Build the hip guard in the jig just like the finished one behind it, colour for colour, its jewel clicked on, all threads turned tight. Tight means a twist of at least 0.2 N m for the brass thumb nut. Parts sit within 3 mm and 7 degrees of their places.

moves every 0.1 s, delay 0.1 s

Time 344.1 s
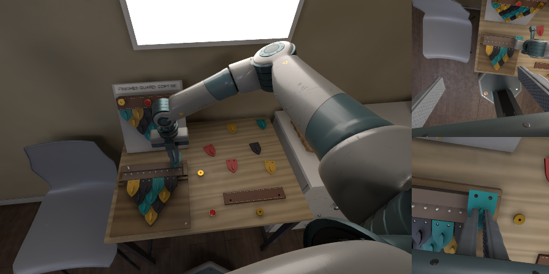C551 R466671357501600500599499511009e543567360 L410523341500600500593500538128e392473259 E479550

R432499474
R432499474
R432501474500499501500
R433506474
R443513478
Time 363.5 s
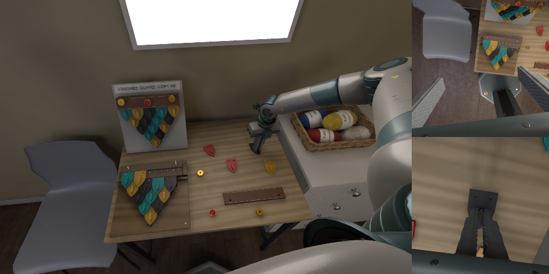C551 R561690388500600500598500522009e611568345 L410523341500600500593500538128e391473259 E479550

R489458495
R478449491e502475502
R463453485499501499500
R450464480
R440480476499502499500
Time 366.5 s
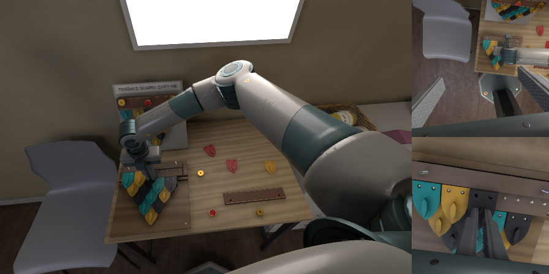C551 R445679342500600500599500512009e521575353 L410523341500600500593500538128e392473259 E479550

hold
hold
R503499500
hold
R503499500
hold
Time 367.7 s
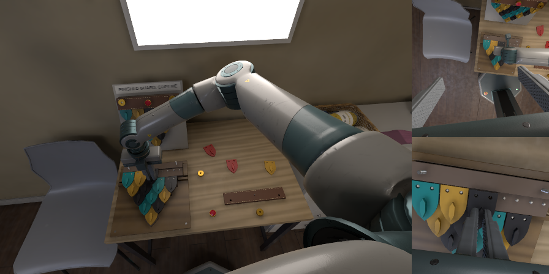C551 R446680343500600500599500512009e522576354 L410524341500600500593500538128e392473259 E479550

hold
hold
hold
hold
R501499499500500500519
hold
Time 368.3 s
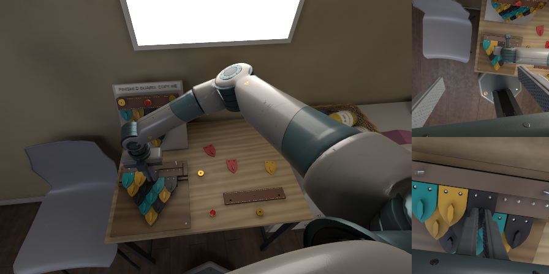C551 R446682343500600500599500512009e522577353 L410524341500600500593500538128e392473259 E479550

hold
hold
R502493500
R504482501
R515475509e516479510
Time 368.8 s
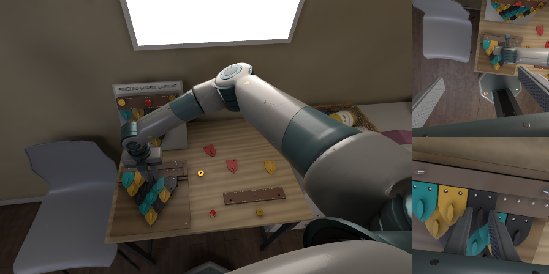C551 R446681343500600500599500512028e522577353 L410524341500600500593500538128e392473259 E479550

R533475520
R549482530500501500500
R558489536
R561495538
R562498539
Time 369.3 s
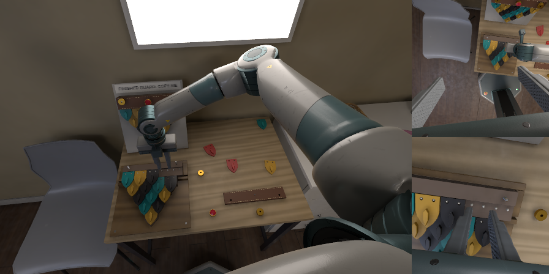C551 R461672353500600500599500511028e535568359 L410523341500600500593500538128e392473259 E479550

R562499538500501500500
R562500538
R562500538
R562500539500501499500e547493498
R562499539
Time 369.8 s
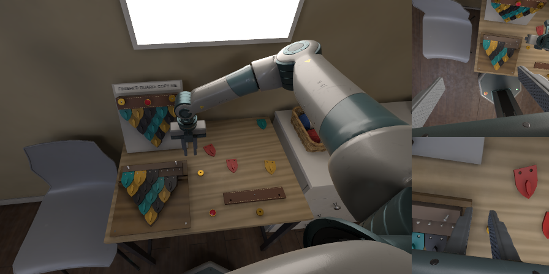C551 R486672370499600500599501511028e560566361 L410523341500600500593500538128e392473259 E479550

R562499539
R562499538
R561499538
R561499538500501500500
R561499538
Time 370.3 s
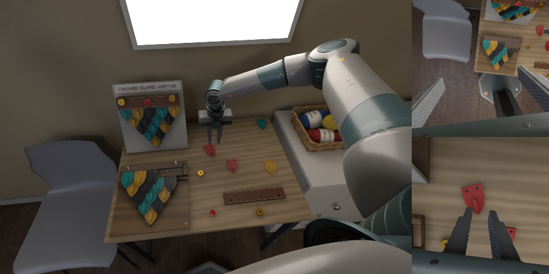C551 R512673386500600500600500510028e579564358 L410523341500600500593500538128e392473259 E479550

R561499538
R561499538e524500492
R561499539
R561499539501501499500
R561499538
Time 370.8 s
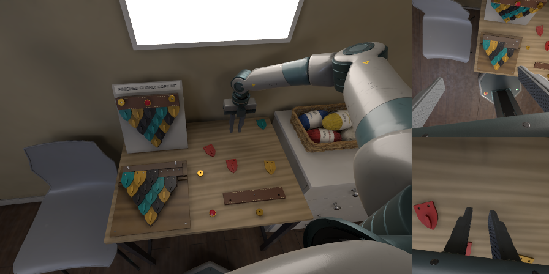C551 R537673403500600499600500509028e592564354 L410523341500600500593500538128e391473259 E479550

R561499538
R561500538501501500500
R560501538
R557509535
R552521532
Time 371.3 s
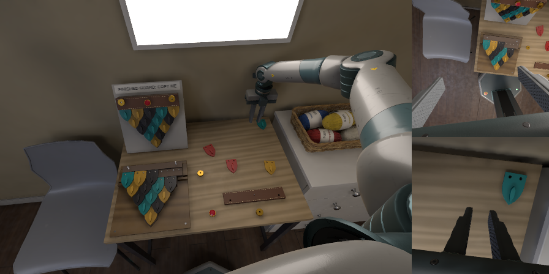C551 R562674420499600500600501508028e597567352 L410523341500600500593500538128e391473259 E479550

R540531525
R526535516
R512529507
R504518501
R500507499
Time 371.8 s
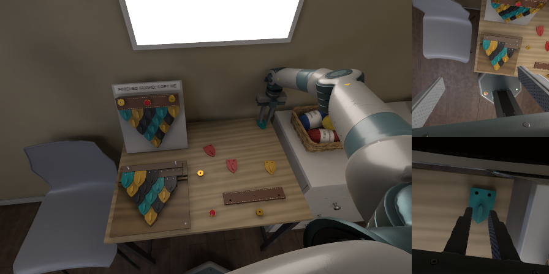C551 R576686429499600500600501508028e588580352 L410523341500600500593500538128e391473259 E479550

hold
hold
hold
hold
hold
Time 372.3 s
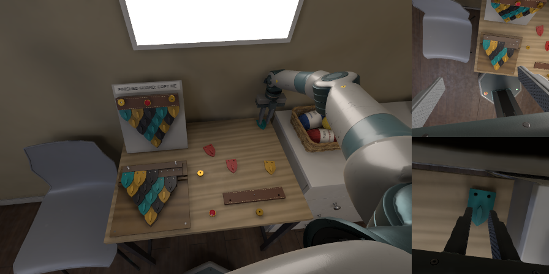C551 R576687429500600500600500508028e587581353 L410523341500600500593500538128e391473259 E479550

R499498497
R498497497
R498497497
hold
hold
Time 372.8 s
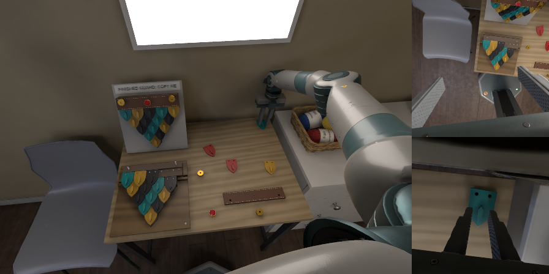C551 R575687429500600500600500508028e587581352 L410523341500600500593500538128e391473259 E479550

R499504498500502500500
R500510498
R500511497500502500500
R500507497
R499502498
hold
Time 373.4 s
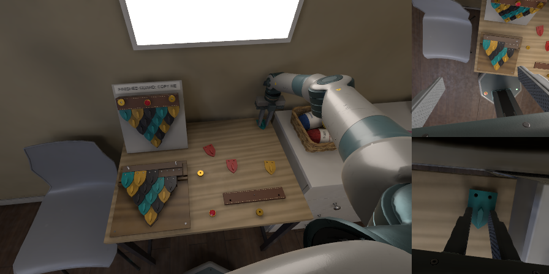C551 R575691428500600500600500505028e585584352 L410523341500600500593500538128e391473259 E479550

hold
R500498498500500500472
hold
hold
hold
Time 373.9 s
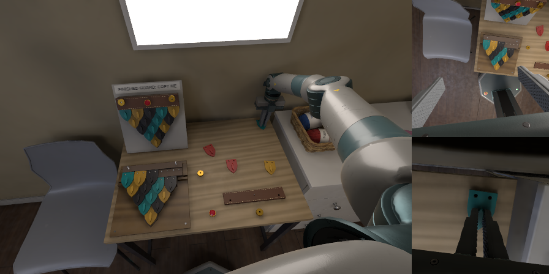C551 R575691429500600500600500505009e584584352 L410523341500600500593500538128e391473259 E479550

R499496497
R499486497
R498473497
R493456494e524464502
R485446487
R472447478
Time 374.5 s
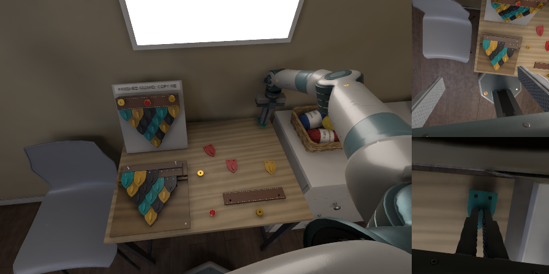C551 R575684428500600501600500505009e590578352 L410523341500600500593500538128e391473259 E479550

R460457469499500500500
R450473462499499500500
R444486459
R442494457499499500500
R441497457499499500500
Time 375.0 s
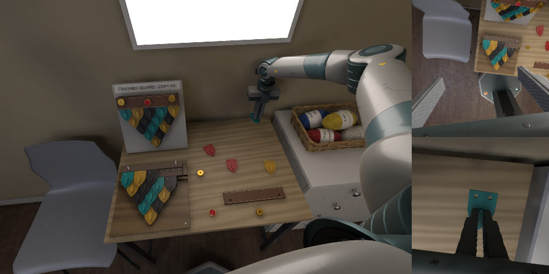C551 R559669417500600501600500506009e600563352 L410523341500600500593500538128e391473259 E479550

R441498457e485495507
R441499457e481496508
R442499457500499500500e476497510
R441498458e472499511
R441498458e470500511
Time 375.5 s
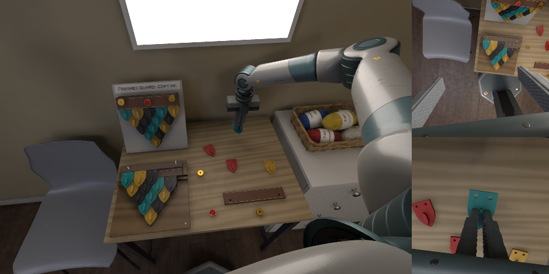C551 R535669399501600500600499507009e595561354 L410523341500600500593500538128e392473259 E479550

R441499458499499501500e467503511
R442499457e464503511
R442499457499498501500
R442499457
R442499458500499500500
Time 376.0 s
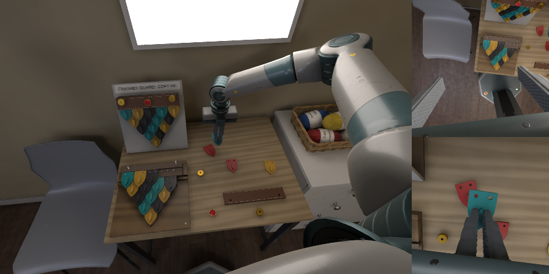C551 R511668382500600500600500508009e582560358 L410523341500600500593500538128e392473259 E479550

R442499458500499500500
R442499458
R441498458e447506504
R442499458500499501500e444506502
R442499457e442506500
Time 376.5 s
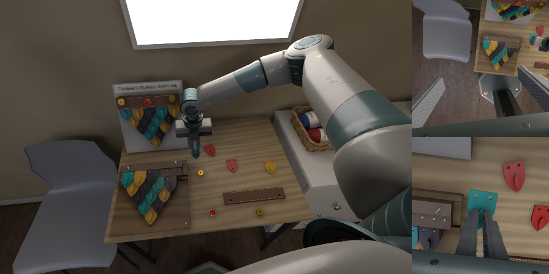C551 R487668365500600500600500510009e563563361 L410523341500600500593500538128e392473259 E479550

R443502457500498501500
R444508459
R448515463
R462523472
R477526483
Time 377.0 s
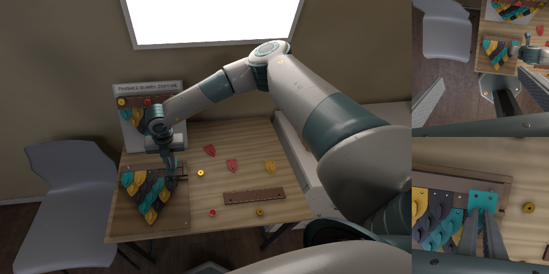C551 R464671348500600500599500512009e540567360 L410523341500600500593500538128e392473259 E479550

R491520491
hold
hold
hold
hold
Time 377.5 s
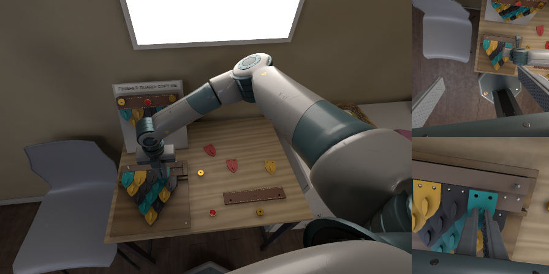C551 R458678344500600500599500512009e533573357 L410523341500600500593500538128e392473259 E479550

hold
hold
R501499500
R502500501
hold
hold
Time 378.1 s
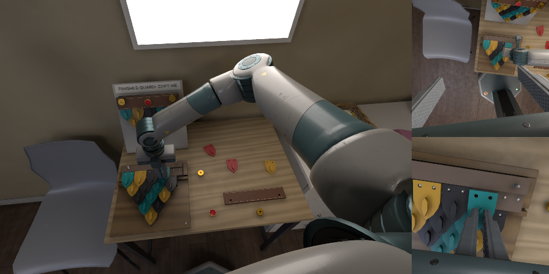C551 R458678344500600500599500512009e533573357 L410523341500600500593500538128e392473259 E479550

hold
R501501499
R501503499
R501506499
R501507499
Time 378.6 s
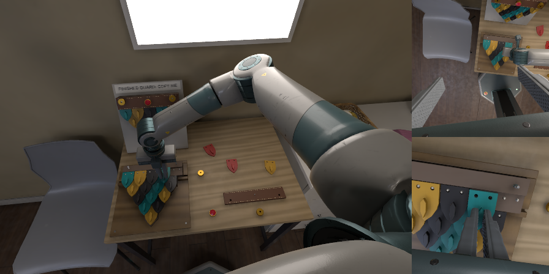C551 R458679344500600500599500512009e533573357 L410523341500600500593500538128e392473259 E479550

R501506499
hold
hold
hold
R501500499500500499519
hold
